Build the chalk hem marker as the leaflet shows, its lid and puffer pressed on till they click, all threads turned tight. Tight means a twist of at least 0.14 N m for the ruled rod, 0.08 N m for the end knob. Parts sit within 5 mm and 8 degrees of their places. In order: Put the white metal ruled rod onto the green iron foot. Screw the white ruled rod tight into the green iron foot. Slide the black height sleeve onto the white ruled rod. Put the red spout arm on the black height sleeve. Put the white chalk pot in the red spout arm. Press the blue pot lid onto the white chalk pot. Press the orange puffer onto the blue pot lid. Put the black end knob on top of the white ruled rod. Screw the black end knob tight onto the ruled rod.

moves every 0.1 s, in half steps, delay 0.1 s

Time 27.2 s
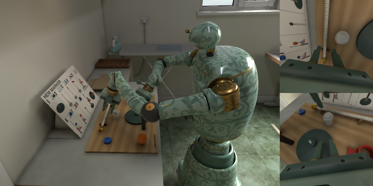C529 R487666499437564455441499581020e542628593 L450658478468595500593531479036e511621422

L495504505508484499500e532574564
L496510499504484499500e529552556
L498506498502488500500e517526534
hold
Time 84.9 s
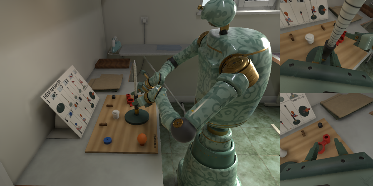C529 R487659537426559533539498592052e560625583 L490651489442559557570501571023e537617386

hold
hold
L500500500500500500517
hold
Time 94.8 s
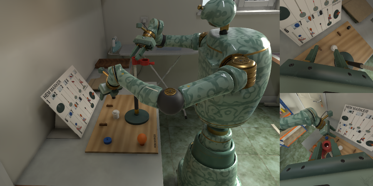C529 R491581484444559442427500569028e536583579 L454627467463580547580501560052e524587389

R502564502
R502580502
R502586502
R503588504
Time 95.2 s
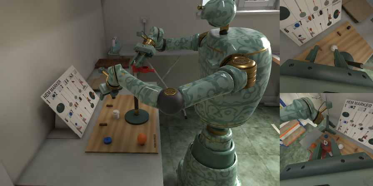C529 R491594484444559441427500569028e538592580 L454627467463580547580501560052e524587389

R503588504
R503588504
R503588504
R501578504
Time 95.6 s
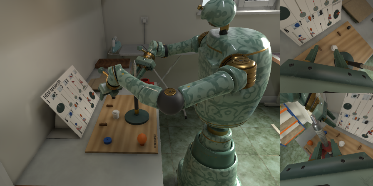C529 R491612484444559441427500569028e543604581 L454627467463580547580501560052e524587389

R501562504
R502542502
R502528502
R502516502
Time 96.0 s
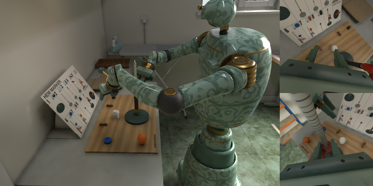C529 R491626484444559441427500569028e547612582 L454627467463580547580501560052e524587389

R500510502
R500506502
hold
hold
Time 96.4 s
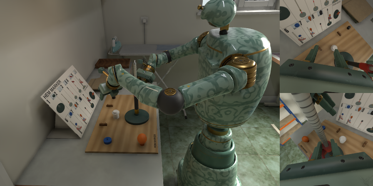C529 R491629484444559441427500569028e548614582 L454627467463580547580501560052e524587389

hold
R500500502
R500504502
R500506502
R500500500
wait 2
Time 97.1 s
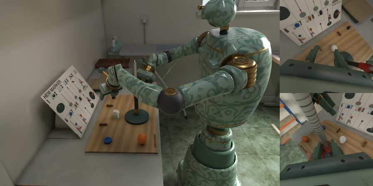C529 R491629484444559441427500569028e548614582 L454627467463580547580501560052e524587389

hold
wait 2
R500496502500500500514
R500494502
R502492502500506500500
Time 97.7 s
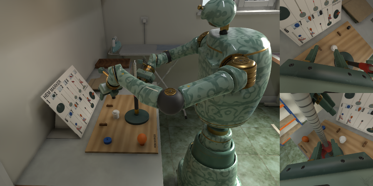C529 R491629485444559441427500569042e548614582 L454627467463580547580501560052e524587389

R502496502500516500500
R502498500500534500500
R500500502500552500500
R498498502500564500500
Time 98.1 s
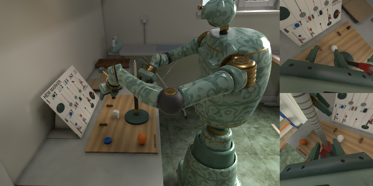C529 R491628485435559452440500580042e548615579 L454627467463580547580501560052e524587389

R499496504500570500500
R499496504500574500500e493556378
R501496504500574502500
R501498504502574502500
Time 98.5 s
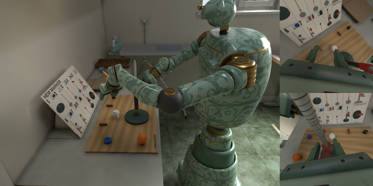C529 R490628486420559488486501599042e545625560 L454627467463580547580501560052e524587389

R503498504502572502500
R505500503502564500500
R507500503502554500500
R505500503500538500500
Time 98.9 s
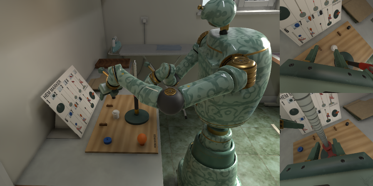C529 R490628487424559527533500594042e551635531 L454627467463580547580501560052e524587389

R502500502500524502483
hold
R500498500500504500500
hold
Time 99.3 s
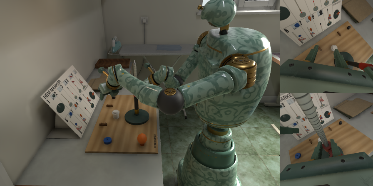C529 R491628487429559538547500588027e555636521 L454627467463580547580501560052e524587389

R500498500500498500500
R502500500500490500500
R502500500500480500500
R500498498500462500500
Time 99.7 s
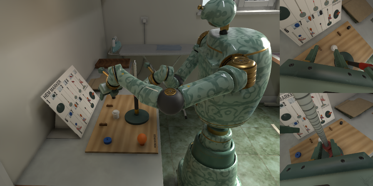C529 R491628487427559535543500590027e555636522 L454627467463580547580501560052e524587389

R497498496500446500500
R497500496500434500500
R499500496500428500500
R501502496500424498500
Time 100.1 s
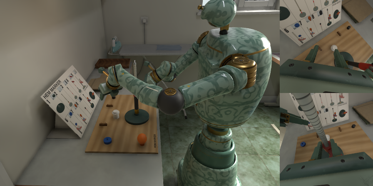C529 R490628486419559504504500600027e548632542 L454627467463580547580501560052e524587389

R501500496500424498500
R503500495500424498500
R503502495500424498500
R505502495500426500500
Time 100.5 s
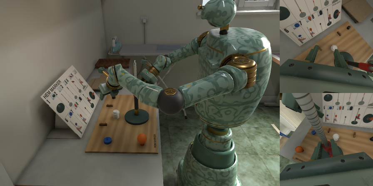C529 R491628485429559462452499588027e544617571 L454627467463580547580501560052e524587389

R504500497498430500500e518456564
R502500500498442498500
R502498500498456500500
R502498500500470500500
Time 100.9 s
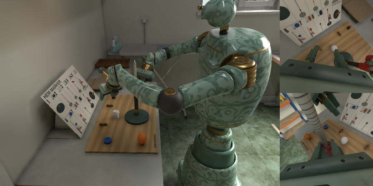C529 R491628485453559434418500558027e547608585 L454627467463580547580501560052e524587389

R502498500500482500500
R500498500500490500500
R500498500
hold
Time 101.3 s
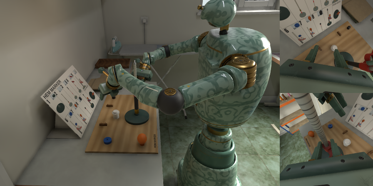C529 R491628485462559429412500547027e547605587 L454627467463580547580501560052e524587389

hold
R502496500500500500512
R502492502 L502500502
R506486511 L507508505
R512480522 L514520510
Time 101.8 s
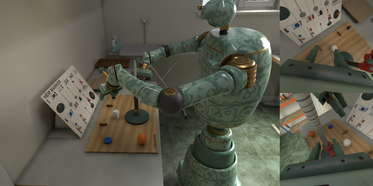C529 R492627485462559429412500547039e547604587 L454627467463580547580501560052e524587389

R520468539502502498500 L524538523500498500500
R523460559505510493500 L535556533
R511466585510524486500 L545566540
R492482606517538477503 L547570541
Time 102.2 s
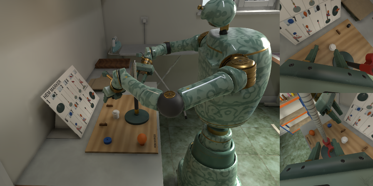C529 R495621493461561431413501550039e551599593 L458635472463580547579501561052e525591389

R465510615520550471500 L534566539500502500500
R440538610522560470503 L517556534
R422562597518568473500 L504540524500502500500
R416574584515574479500 L498524514
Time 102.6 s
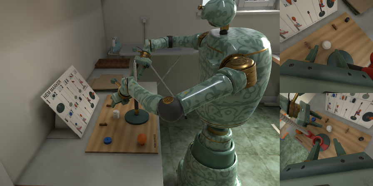C529 R489622515454576454436507576045e554591599 L465648480463580547580502560052e525599393

R416582572513576490500 L497508507
R417586563510574500503
R422590559509568507500 L500500500
R432590555508560511500
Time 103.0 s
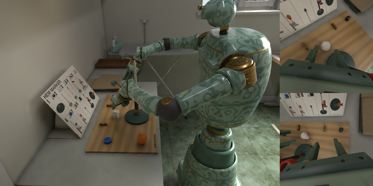C529 R471639531446583487484504599048e548594592 L465652482463580547580502560052e525600395

R445582551506546511500
R462566544504530510500
R479546532503518506500
R489528520503510504500
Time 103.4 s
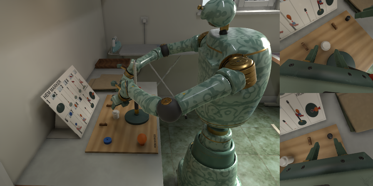C529 R459656542441580510517501599048e544603584 L464652482463580547580501560052e525601395

R495512509
R500506502
R500502500500500500500
R500500500
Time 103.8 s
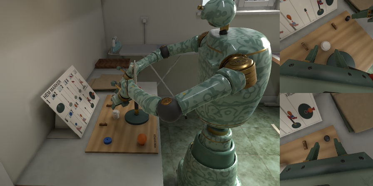C529 R457660544440579513521500598048e544604583 L464652482463580548580501560052e525601395

hold
hold
L499506504
L493516509
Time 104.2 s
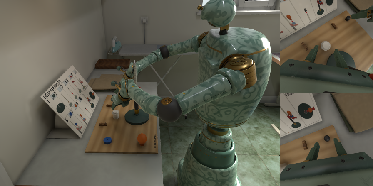C529 R457660544440579513521500598048e544605583 L464652482463580548580501560052e525601395

L487528518
L484536525
L484538525
L485534521
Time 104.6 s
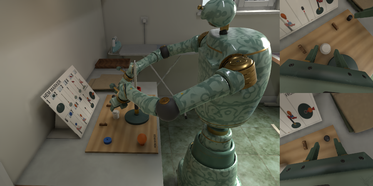C529 R457660544440579513521500598048e544605583 L461659486464580548580501559052e524603401

L488524514
L493516509
hold
L500502502
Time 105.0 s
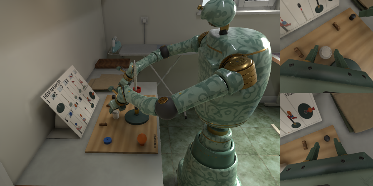C529 R457660544440579513521500598048e544605583 L459664489464580548580501559052e524606407

hold
hold
L500498500500500500460
L500498500500500500460
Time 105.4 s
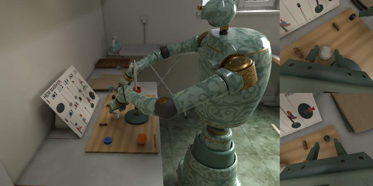C529 R457660544440579513521500598048e544605583 L459664489463580548580501559050e524606407

L500498500500500500465
hold
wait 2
L502486500
L502468498
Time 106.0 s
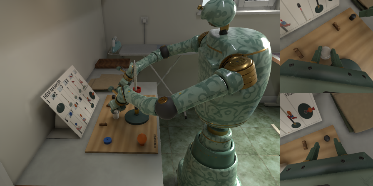C529 R457660544440579513521500598048e544605583 L459664489464580548580501559030e524606407

L504442487
L510424476500502500500
R502498500 L525414464500506500500
L540412455500508500500e505450430
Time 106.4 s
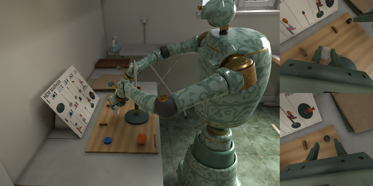C529 R457660544440579513521500598048e544605583 L460653486463580548580502559030e523601402

L558418455500508500500
L571426461500508498500
L582434469500508498500
L589438476500504498500
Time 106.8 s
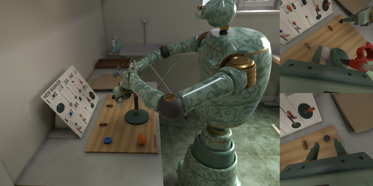C529 R457660544440579513521500598048e544605583 L470636478465580549583502555030e526592387

L595440483500498498500
L596444491500492498500
L597446499500484498500
L592450508500478498500
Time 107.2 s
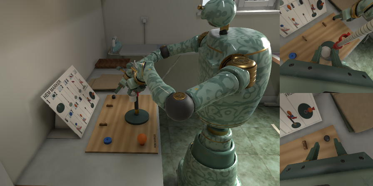C529 R457660544440579513521500598048e544605583 L489624474465580549582502557030e530585377

L588450521500472498500
L578452532500466498500
L552458549500462500500
L526466563498462500500
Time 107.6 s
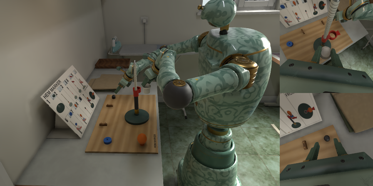C529 R457660544440579513521500598048e544605583 L507613477456579542569501572030e527574382

L490478566498464500500
L463490564500464500500
L442502556502462500500
L431514549502464500500
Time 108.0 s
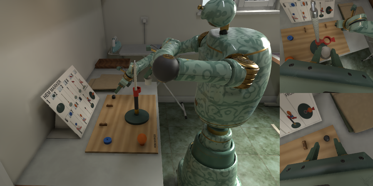C529 R457660544440579513521500598048e544604583 L506608491446579528548502588030e520561404

L433528539500470500500
L446538529500476500500
L470536513
L488528504502496502500
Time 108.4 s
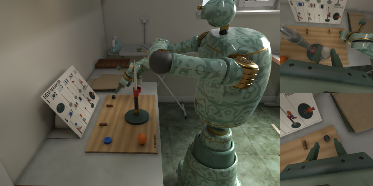C529 R457660544440579513521500598048e544605583 L493613499441580515527501596030e519563419

L498514498
L500506500
hold
hold
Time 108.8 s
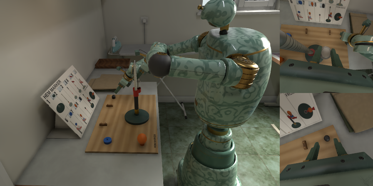C529 R457660544440579513521500598048e544604583 L491617500441579515525501597030e518566420

L502498498500498500500
hold
L502500500500500500500
hold
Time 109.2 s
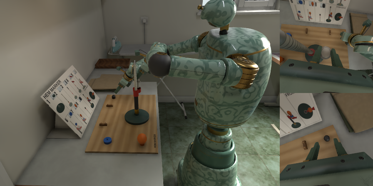C529 R457660544440579513521500598048e544604583 L491617500440579514524501597030e518566420

L500502498
L498506498
L498508498
L500510498
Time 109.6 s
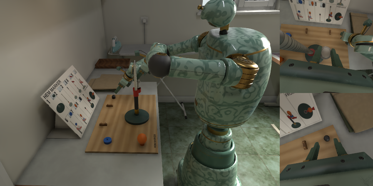C529 R457660544440579513521500598048e544604583 L491618500441579514524501597030e518566420

L502510500
L502508500
L502506500
L502508500
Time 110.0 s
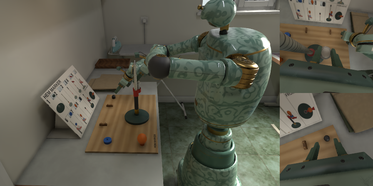C529 R457660544440579513521500598048e544604583 L491620500441579514524501597030e518568420

L502510500
L500510500
L500508500
L502510500
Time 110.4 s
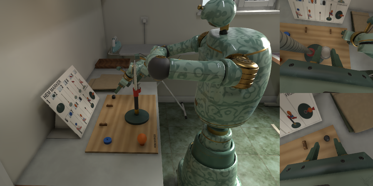C529 R457660544440579513521500598048e544604583 L491622500441579514524501597030e518569420

L502510500
L502510500
L500510500
L502510500
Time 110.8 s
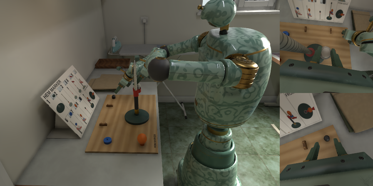C529 R457660544440579513521500598048e544604583 L491625500441579514524501597030e518570420

L502510500
L502510500
L500510500
L500510500
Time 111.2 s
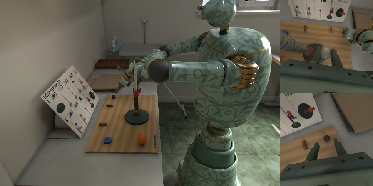C529 R457660544440579513521500598048e544604583 L491627500441579514524501597030e517572420

L502510500
L502498500
hold
hold
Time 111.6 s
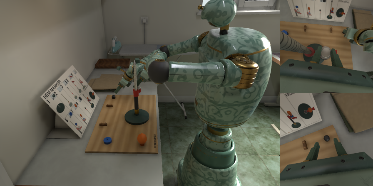C529 R457660544440579513521500598048e544604583 L491628500440579514524501597030e517573420

hold
hold
hold
L502500500500500500510
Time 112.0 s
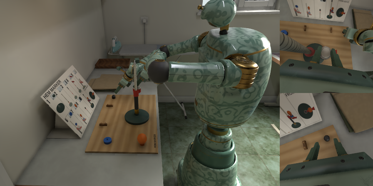C529 R457660544440579513521500598048e544605583 L491628500441579514524501597030e517573420

L502500500500500498509
hold
hold
hold
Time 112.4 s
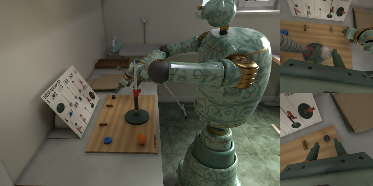C529 R457660544440579513521500598048e544604583 L491628500441580514524501597039e517573420

hold
L508490497
L517478495
L531460493
L543448487
L547458475
